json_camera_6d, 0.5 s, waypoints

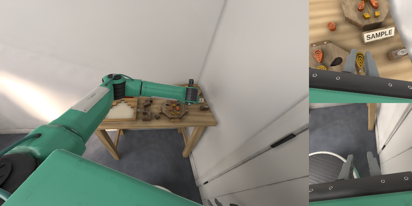R 314 532 584, -7 8 99, 99 -11 8, 30. L 235 -22 760, 25 9 96, 92 28 -26, 20. Base. Head 18 45. Camera 1417, 0 -70 -71
{"right": {"position": [0.314, 0.532, 0.584], "rotation": [-0.113, -0.991, 0.070, 0.991, -0.108, 0.079], "gripper": 0.030}, "left": {"position": [0.235, -0.022, 0.760], "rotation": [0.291, -0.957, 0.011, 0.924, 0.278, -0.264], "gripper": 0.020}, "base": [0.000, 0.000, 0.000], "head": [0.312, 0.790]}

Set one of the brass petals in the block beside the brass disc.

{"right": {"position": [0.313, 0.532, 0.584], "rotation": [-0.113, -0.991, 0.070, 0.991, -0.107, 0.079], "gripper": 0.030}, "left": {"position": [0.197, -0.024, 0.765], "rotation": [0.529, -0.843, -0.096, 0.714, 0.504, -0.487], "gripper": 0.015}, "base": [0.000, 0.000, 0.000], "head": [0.310, 0.788]}
